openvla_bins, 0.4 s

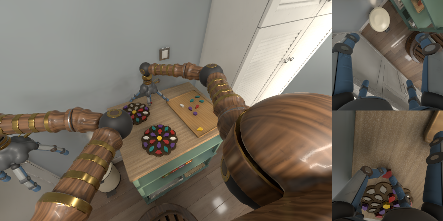R -129 -69 1020, 0 69 72, 4 72 -69, 18, tips 0 -19 179, 142 0 161, 0 19 180, -146 0 157. L -581 245 581, 0 69 72, 85 -38 37, 195, tips 0 110 179, 110 0 179, 0 -110 179, -110 0 179. Base. Head -32 46. Camera 710, 0 -69 -72

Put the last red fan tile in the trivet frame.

128 123 124 128 128 128 19 128 126 127 125 128 131 128 130 127 132 128 131 128 128 128 128 128 128 255 128 128 128 128 128 128 128 128 128 128 128 128 128 128 128 128 128
